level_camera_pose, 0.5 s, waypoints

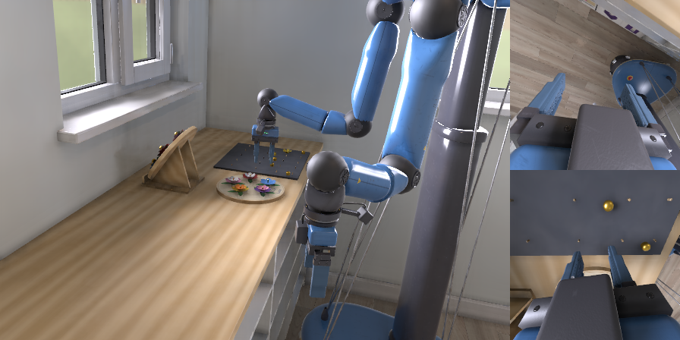R 64 548 1605, 0 100 -1, 100 0 -7, 43. L 150 511 795, 0 100 0, 0 0 100, 94. Base. Camera 603, 2 35 94, 100 -6 0
R516637651500600499600500493043 L537628449500600500500500600094 B500500500

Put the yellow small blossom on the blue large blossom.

R536637696500600500596500473043
